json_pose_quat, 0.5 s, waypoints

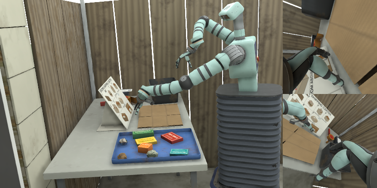R 404 18 303, 0 0 -100, 100 0 0, 81, tips 13 -10 103, 18 89 104, 3 90 105. L 697 250 34, 44 16 -88, -40 92 -3, 81, tips 13 9 104, 18 -87 105, 3 -88 105. Base. Camera -133 2004 660, 39 -88 -25, -92 -39 -8
{"right": {"position": [0.404, 0.018, 0.303], "rotation": [0.000, -0.707, -0.707, 0.000], "gripper": 0.081, "thumb": [0.013, -0.010, 0.103], "index": [0.018, 0.089, 0.104], "middle": [0.003, 0.090, 0.105]}, "left": {"position": [0.697, 0.250, 0.034], "rotation": [0.237, -0.200, 0.950, 0.036], "gripper": 0.081, "thumb": [0.013, 0.009, 0.104], "index": [0.018, -0.087, 0.105], "middle": [0.003, -0.088, 0.105]}, "base": [0.000, 0.000, 0.000]}

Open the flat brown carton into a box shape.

{"right": {"position": [0.405, 0.018, 0.303]}, "left": {"position": [0.672, 0.245, 0.015], "rotation": [0.238, -0.200, 0.950, 0.037], "thumb": [0.013, 0.009, 0.103], "index": [0.018, -0.088, 0.105]}}
